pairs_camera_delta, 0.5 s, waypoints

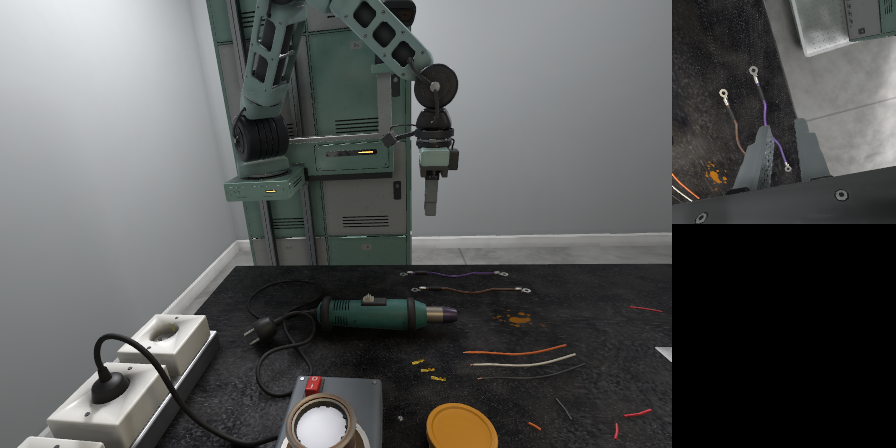R 188 -34 689, 5 93 36, 20 -36 91, 22. Camera 1238, -8 -93 -35

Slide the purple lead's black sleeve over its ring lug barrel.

position x=-17 y=+89 z=+3 rotation rx=-0.4 ry=-5.1 rz=-1.9
